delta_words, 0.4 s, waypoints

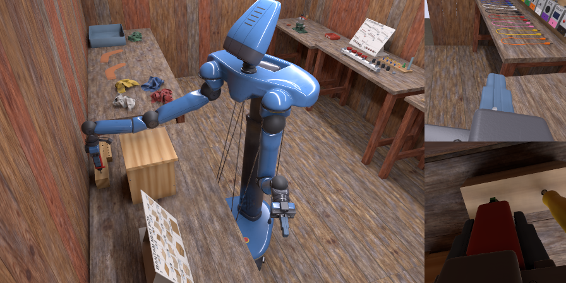R -618 1141 1343, 0 100 0, -31 0 95, 46. L 304 1026 784, -1 27 -96, -100 0 1, 0. Base. Camera 1300, 1 60 80, 100 -2 0

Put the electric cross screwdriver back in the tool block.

R right 1 down 3 tipaway 0 open 24 L right 1 B500500500
